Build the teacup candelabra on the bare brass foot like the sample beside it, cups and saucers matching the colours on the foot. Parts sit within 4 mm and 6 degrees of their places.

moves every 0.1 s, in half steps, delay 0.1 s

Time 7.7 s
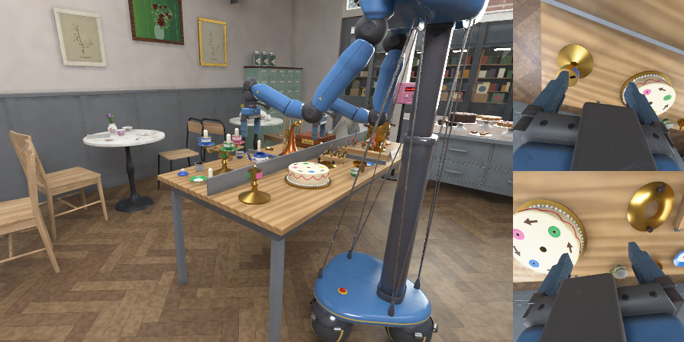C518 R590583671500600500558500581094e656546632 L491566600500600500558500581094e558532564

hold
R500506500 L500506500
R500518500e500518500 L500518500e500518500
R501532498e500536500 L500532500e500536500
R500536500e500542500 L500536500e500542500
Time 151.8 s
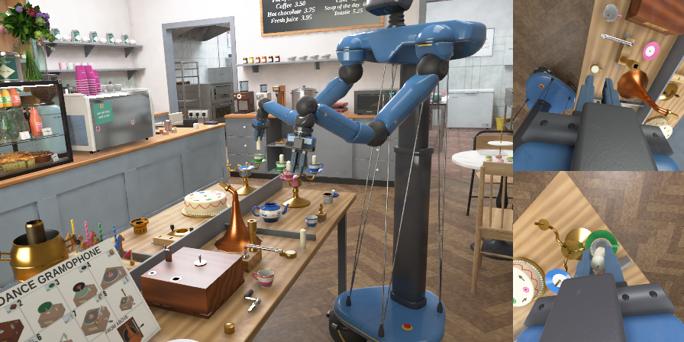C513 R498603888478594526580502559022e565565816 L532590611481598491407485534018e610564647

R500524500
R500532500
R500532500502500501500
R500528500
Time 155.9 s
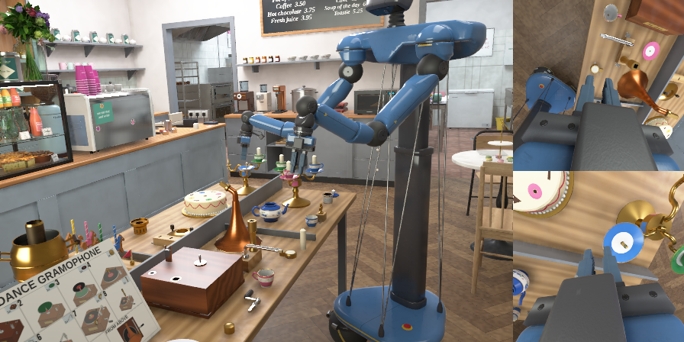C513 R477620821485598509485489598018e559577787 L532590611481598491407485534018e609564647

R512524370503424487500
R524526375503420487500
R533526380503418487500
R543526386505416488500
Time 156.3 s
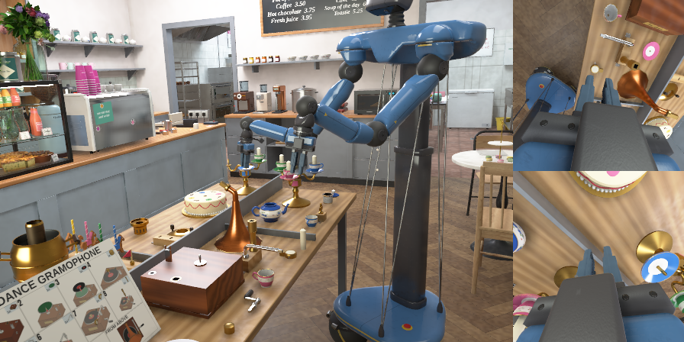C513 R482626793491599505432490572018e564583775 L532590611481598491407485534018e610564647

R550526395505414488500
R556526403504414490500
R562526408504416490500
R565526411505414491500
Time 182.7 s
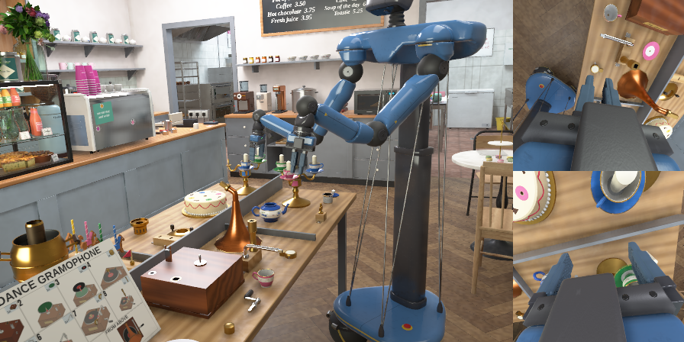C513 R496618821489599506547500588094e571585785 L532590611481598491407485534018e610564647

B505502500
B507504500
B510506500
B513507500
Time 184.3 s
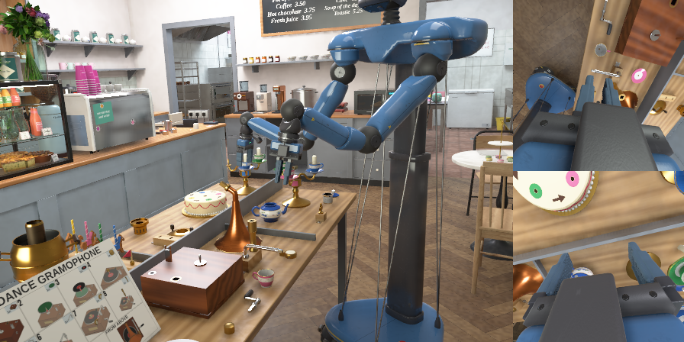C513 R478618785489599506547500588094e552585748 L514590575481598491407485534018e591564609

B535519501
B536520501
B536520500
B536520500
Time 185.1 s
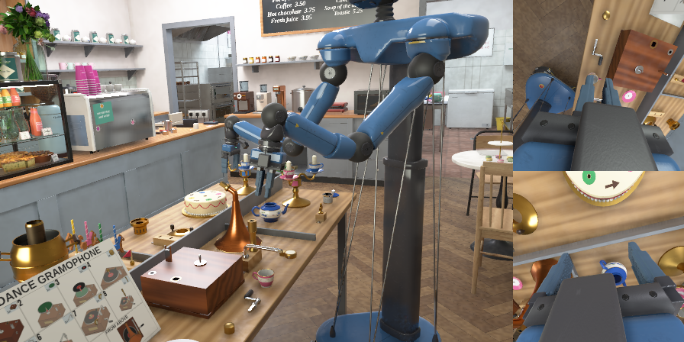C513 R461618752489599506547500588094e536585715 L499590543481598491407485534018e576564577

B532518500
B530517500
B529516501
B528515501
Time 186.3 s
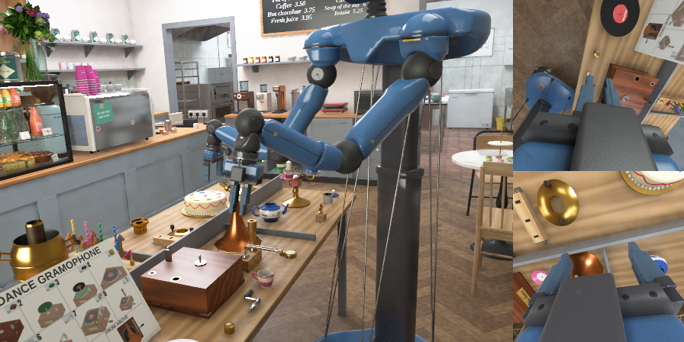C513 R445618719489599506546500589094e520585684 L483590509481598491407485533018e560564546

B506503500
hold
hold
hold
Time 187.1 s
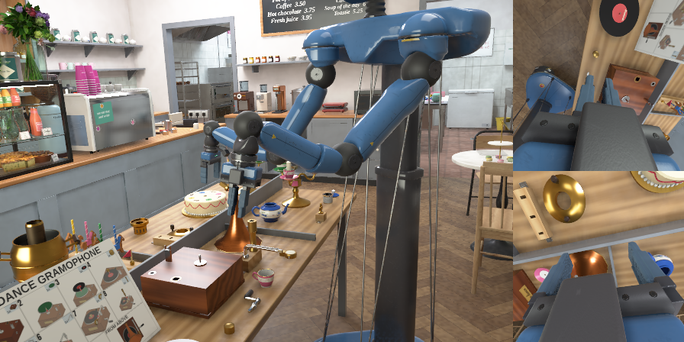C513 R442619711491599504543500590094e518585679 L484594513482598492408486535018e562569548

R468518387497480492500 L521572582505510497500
R469516383497480492500 L524576588505510497500
R472512383498482493500 L527576590505510497500
R472508383500482494500 L529576589504508498500
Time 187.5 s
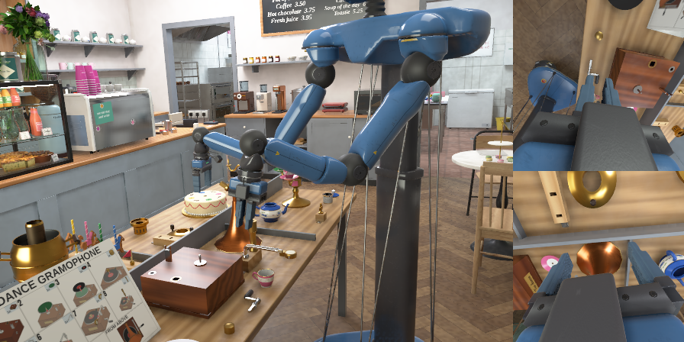C513 R435624686497600501529500596094e513583670 L488610531484599497410487542018e571579558

R473506381503484497500 L529578586506508500500
R475508383504490498500 L530578584507510498500
R480514392504498501500 L533578584505510497500
R487526406505506504500 L534578583505512497500
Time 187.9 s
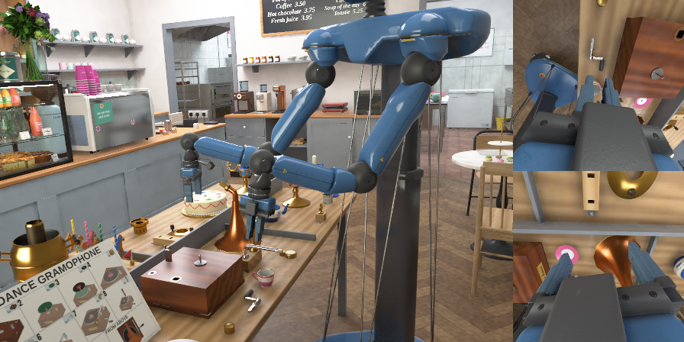C513 R430626660499600504520496598094e509581660 L494627550486599502413486548018e581587566

R496542419502516504500 L538578581503514497500
R506558429499524504500 L538574578503516497500
R523576438495532503500 L536566566504516495500
R536588444493536502500 L530558550501514496500
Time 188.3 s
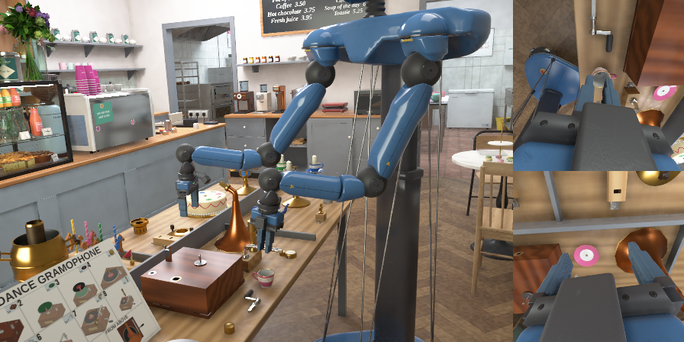C513 R430636643497600505534496594094e511582653 L502644567489599506418487557018e589591572

R545590452493536499500 L521560534501510498500
R547582459494534498500 L511564520501506498500
R536564471494526498500 L503556508
R524542481496516499500 L500542500
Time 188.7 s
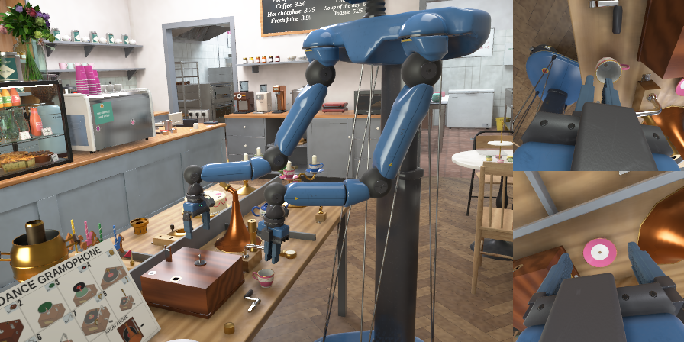C513 R440655633499600502557499582094e517585651 L506658574491599507422489562018e591592573

R512520492 L501522498
hold
L500498500
hold
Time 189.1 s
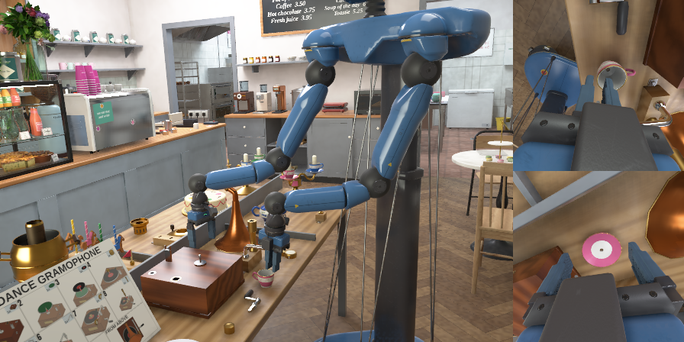C513 R442659631499600500561500579094e518586651 L506662574491599507422489562018e590592573

hold
hold
hold
L498500499
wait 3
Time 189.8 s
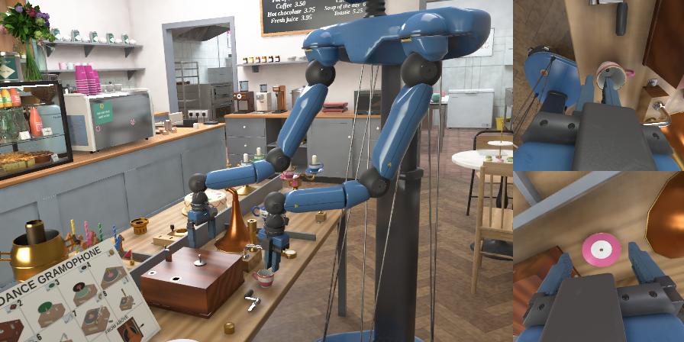C513 R442659631500600500561500579094e518586651 L506662574491599507422489562018e590591573

L500510503500498500500
L500522506500496500500
L499528507
L498530506500498500500
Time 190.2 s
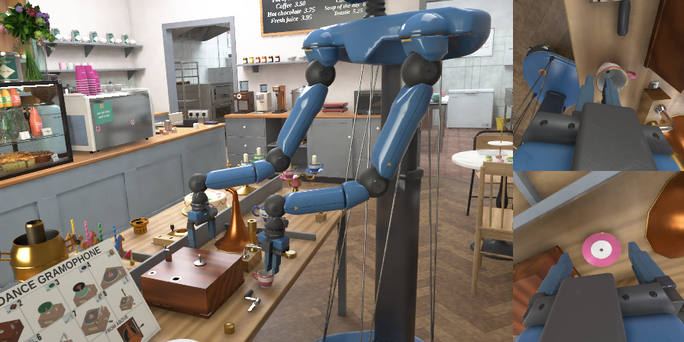C513 R442659631500600500561500579094e518586651 L506666575491599507421489560018e589591573

L497530503
L499526502
L499516502
hold
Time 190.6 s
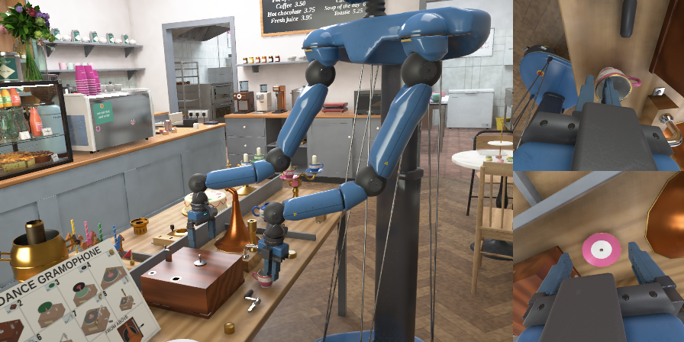C513 R442659631500600500561500579094e518586651 L505672575491599507421489560018e587590573

hold
L500498500500500500489
hold
hold
hold
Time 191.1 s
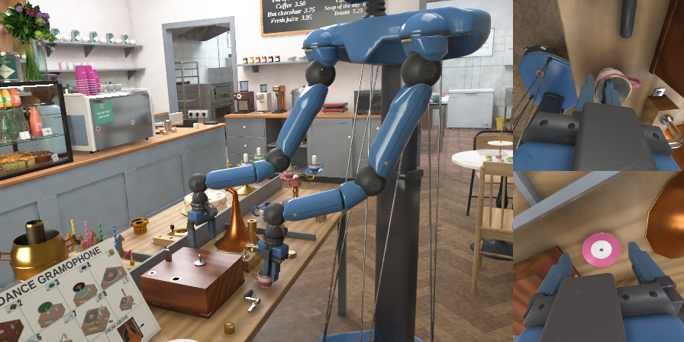C513 R442659631500600500561500579094e518586651 L505672575491599507421489560008e587590573

hold
hold
L503500500500500500497
hold
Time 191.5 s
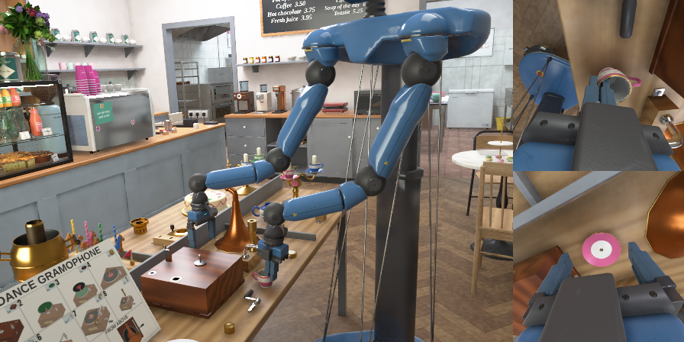C513 R442659631500600500561500579094e518586651 L505672575491599507421489560007e587590573

L500500500
hold
hold
R500524500 L500482500
R502546501 L500466500
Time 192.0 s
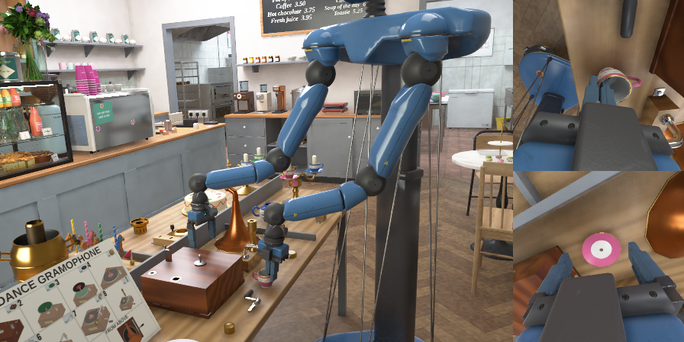C513 R442661631500600500561500579094e517586651 L505670575491599507421489560006e587590573

R500550503 L500460500
R500544503 L500456500
R502526501 L498438496
L495418488499500502500
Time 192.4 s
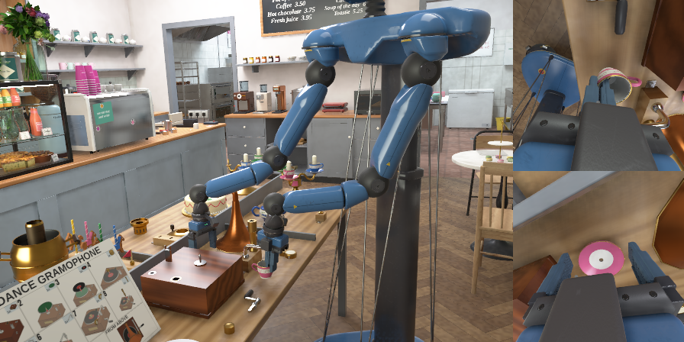C513 R442670632500600500561500579094e515584650 L505660575491599507421489560006e590591573

R500500500 L485410471496496505500
L477412451496492507500
L468410433495490509500
L465410422492490509500
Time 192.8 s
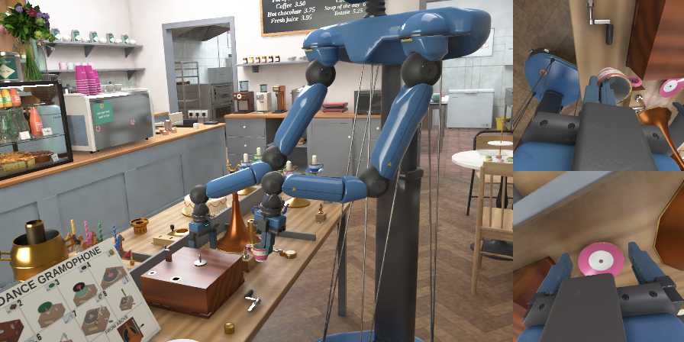C513 R442671632500600500561500579094e515584650 L500640565485599503418486556006e588591571

L463408415492490509500
L466408412495492506500
L467412410495492503500
L465414406494492500500
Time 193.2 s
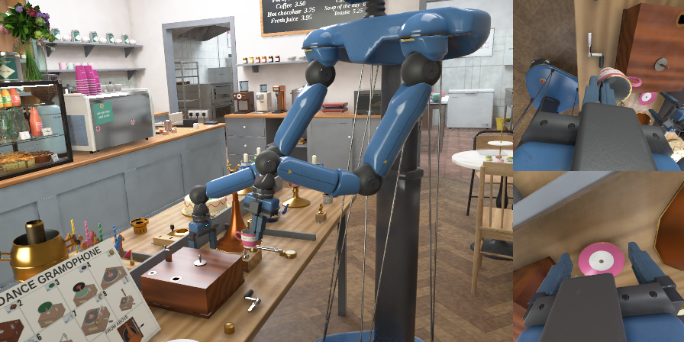C513 R442671632500600500561500579094e515584650 L493620545480598497416485551006e579585564

R500498500 L465418406496494499500
L462418406498496496500
L460420406500496494500
L460420406501496493500
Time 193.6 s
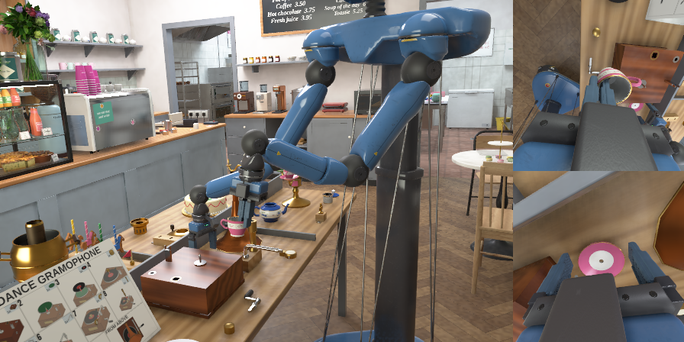C513 R442670632500600500561500579094e515584650 L485602524483598495413488548006e565573553

L464422413502496491500
L468424424502494494500
L476440445500492497500
L486460464496490499500
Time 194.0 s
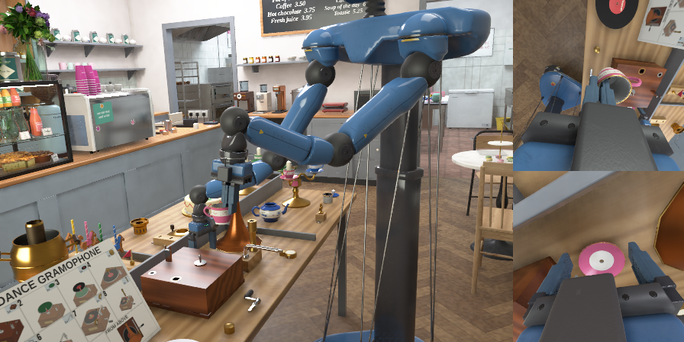C513 R442670631500600500561500579094e515584650 L478587508489599496411491544006e553554542

L495480485
hold
L500498500
hold
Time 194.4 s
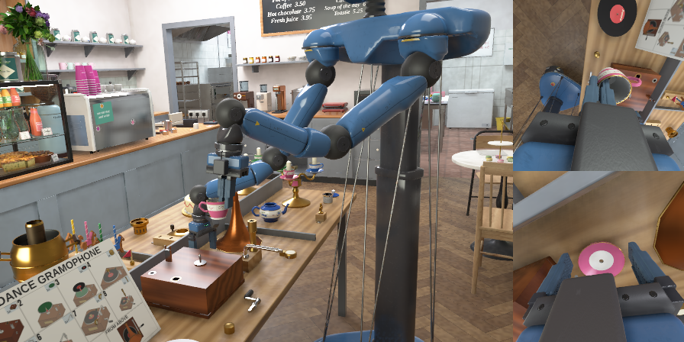C513 R442670632500600500561500579094e515584650 L477584506489599494410492542006e552552541

R500502500
R501514498498502499500
R501526498
R503532500
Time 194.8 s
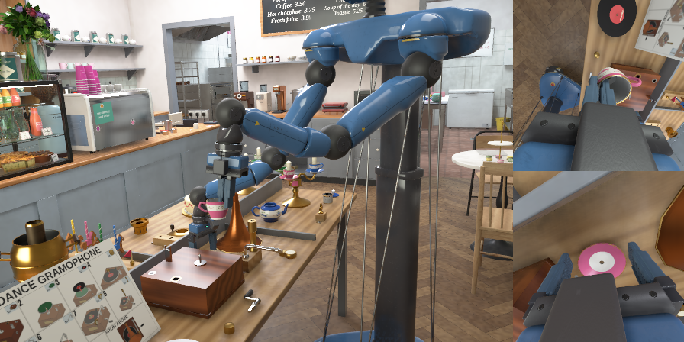C513 R442674631500600500562500579094e513583650 L477584505489599494410492542006e552552541

R503532500
R508522494
R513510488
R519502485
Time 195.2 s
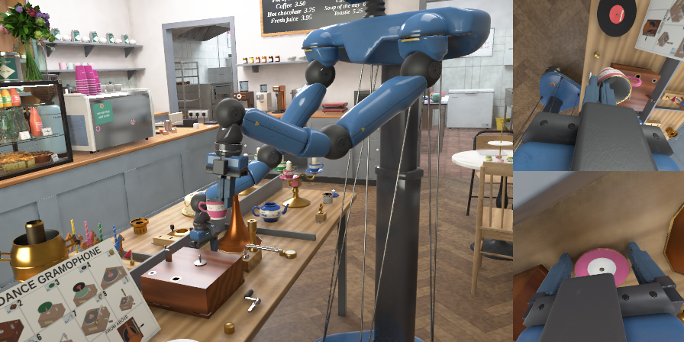C513 R443679630500600500562500579094e511581649 L477584506489599494410492542006e552552541

R520498486
R515498492 L502498501
hold
R500500500
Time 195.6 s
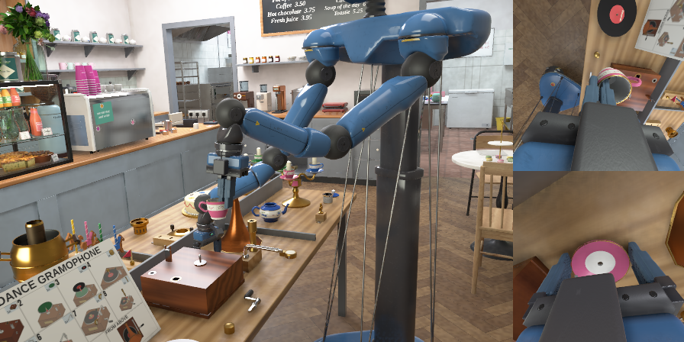C513 R446678628500600500562500579094e515584649 L477584506489599494410492542006e552552541

R500500500501500498494
hold
hold
hold
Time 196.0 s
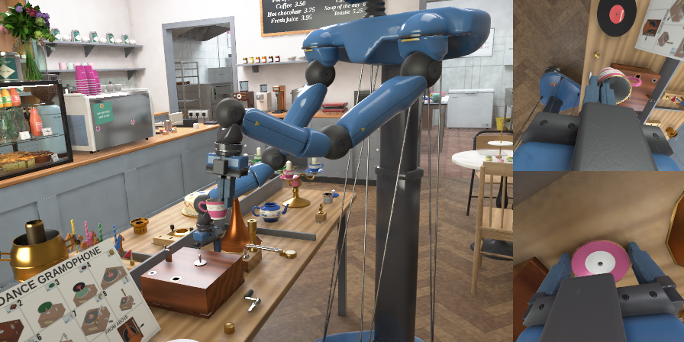C513 R446679628501600500562499579094e514583648 L477584506489599494410492542006e552552541

hold
hold
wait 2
R499488502 L500490500498500506500
R499476502 L498478499495500512500
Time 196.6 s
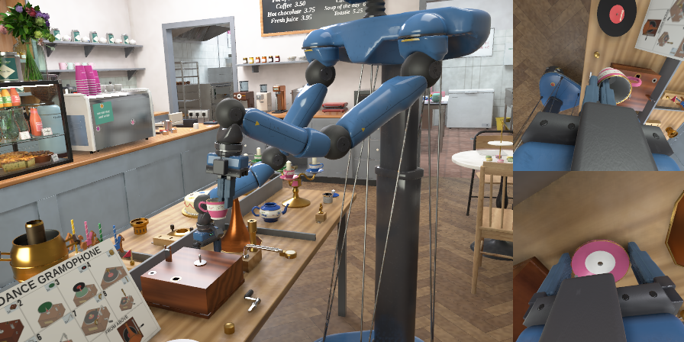C513 R446678628501600500562499579093e515584649 L477583506487599494410491542006e552553541

R500472500 L500462500491500519500
R501468498 L503448500488500526500
R501454498 L509446505488500529500
R502438501 L513448506489500528500
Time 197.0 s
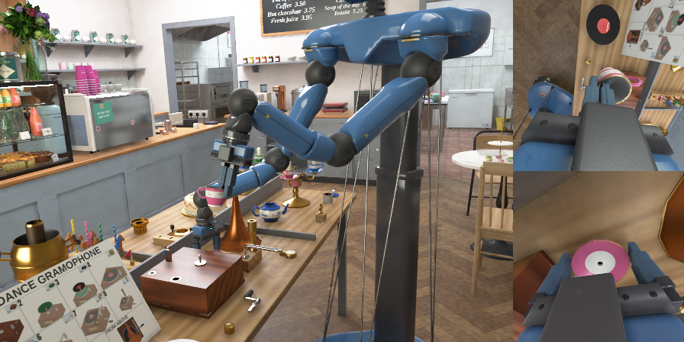C513 R446670628501600500562499579093e518586650 L477574506470594486412478543006e557560543

R498412499499492504500 L512458505490500521500
R497392495501484508500 L509472502492500515500
R496384483501476511500 L503486503
R495384472502468513500 L502496501
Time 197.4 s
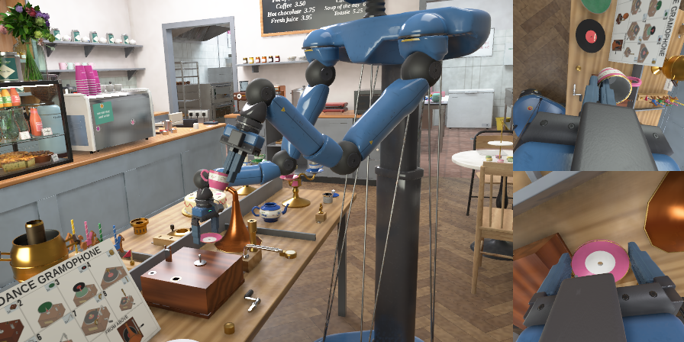C513 R445648626494600500553503585093e525589651 L479567507459589481415471545006e560564544

R491392455502464510500 L500498500
R486400437502464507500
R483408419500466506500
R482418408500466503500
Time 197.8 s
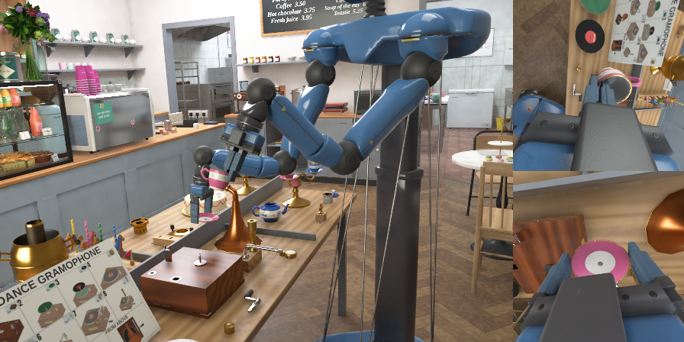C513 R443626613488599498528505596093e521587645 L479567507459589481415471545006e560564544

R483426403500468500500
R486432400500472500500
R490436396498474499500
R494436394498476499500
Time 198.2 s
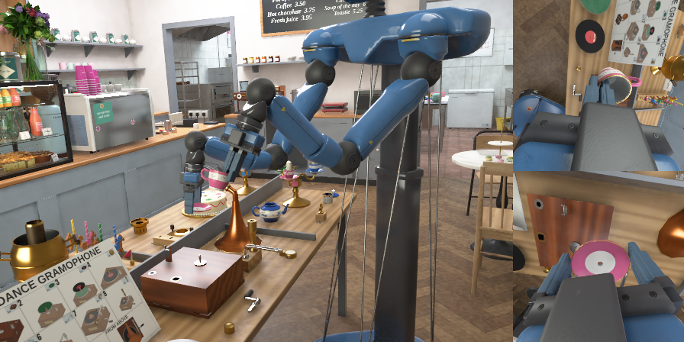C513 R440611591489599496506505600093e512577633 L479567507459589481415471545006e560564544

R500436394498480499500
R504438395498482499500
R511438396498484499500
R516438397498488499500
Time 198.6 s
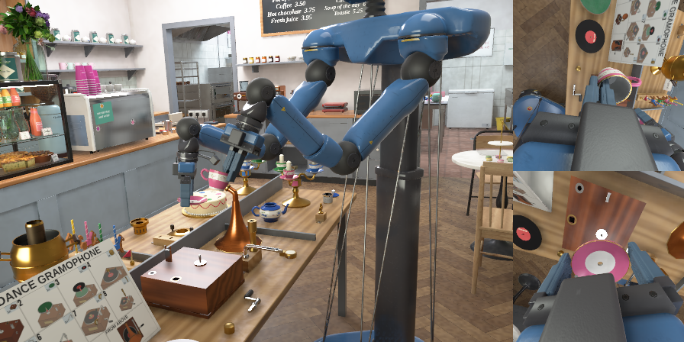C513 R441598568491599494492505600093e506564619 L479567507459589481415471545006e560564544

R519438405496492499500
R521444418
R517458438497498500500
R511472460
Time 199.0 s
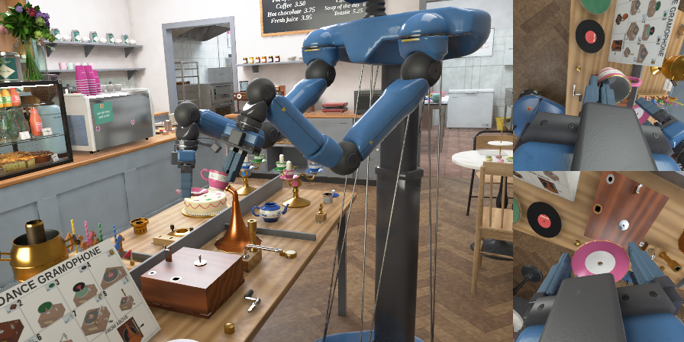C513 R445586550492599492488507599093e505552607 L479567506459589481415471545006e560564544

R507486482
hold
R502500501498500499500
hold
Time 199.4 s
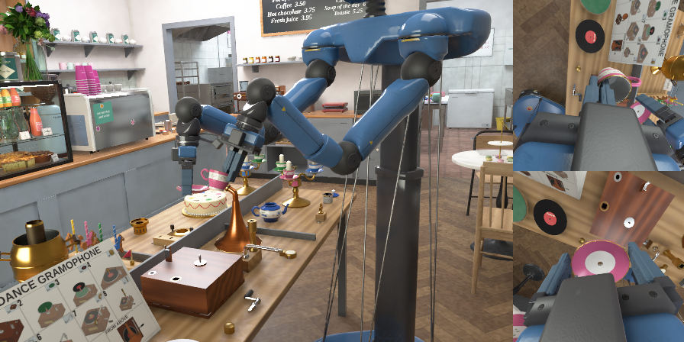C513 R446584547492599491488508599093e505550606 L479567507459589481415471545006e560564544

hold
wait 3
R500498503 L502498501
hold
hold
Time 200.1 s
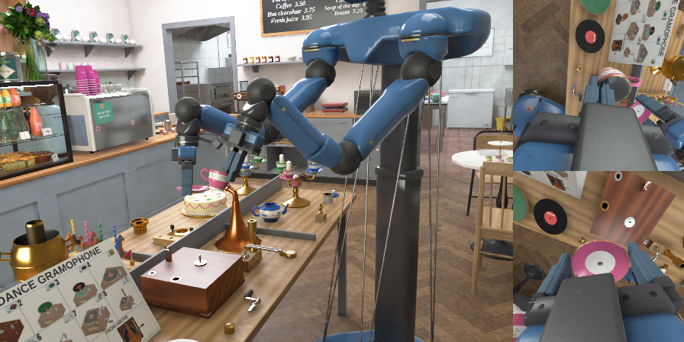C513 R446584547492599491488508599093e505550606 L479567507459589481415471545006e560564544

L502500501
hold
B499499499
B496497495
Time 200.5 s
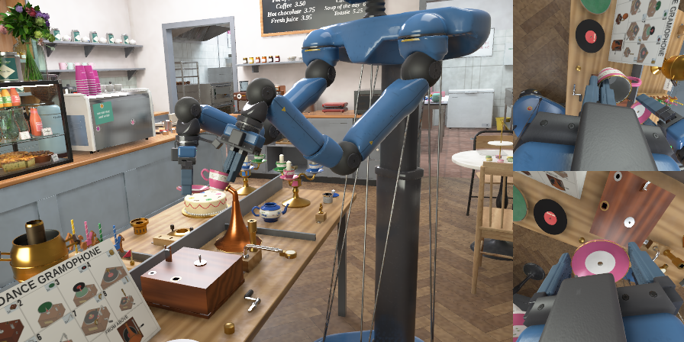C513 R446584548492599491488508599093e505550606 L479567507459589481415471545006e560564545

L502498501 B491494490
B486491485
B481488480
B476485474
